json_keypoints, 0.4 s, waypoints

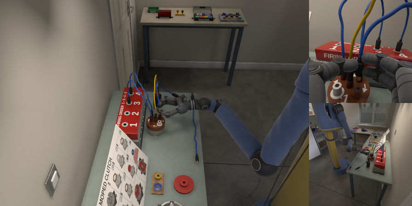R 187 -918 159, 61 -79 -7, -79 -61 2, 6, tips 0 -16 159, 15 11 161, -15 14 161. Base. Camera 1105 -270 1193, -60 -44 -66, -59 81 -1
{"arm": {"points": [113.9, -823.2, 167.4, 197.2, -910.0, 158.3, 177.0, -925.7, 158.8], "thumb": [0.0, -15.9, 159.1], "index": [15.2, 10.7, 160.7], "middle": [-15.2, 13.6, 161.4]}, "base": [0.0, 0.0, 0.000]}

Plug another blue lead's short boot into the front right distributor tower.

{"arm": {"points": [109.9, -818.9, 156.3, 191.3, -907.4, 149.7, 175.5, -919.7, 149.4], "thumb": [0.0, 7.4, 143.0], "index": [15.2, -9.5, 148.1], "middle": [-15.2, -7.3, 148.8]}}
